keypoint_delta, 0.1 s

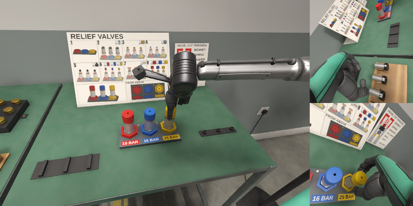R 73 334 375, -1 100 -2, 21 2 98, 40, tips 15 19 125, 24 74 125, 7 74 126, -10 43 56, -22 42 51. L -503 282 201, 0 100 0, -62 0 -79, 13, tips 17 -27 107, 17 -67 108, 6 -43 74, -10 -41 66, -22 -40 59. Base. Head -22 31. Camera 434, 3 63 78, 100 -6 0

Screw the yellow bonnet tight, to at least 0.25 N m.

R499500500528501497471500504t500499500i500500500m500500500r500499502l501499501 L500500500i500500500m500500499r500500500l500500500 B500500500 E501500
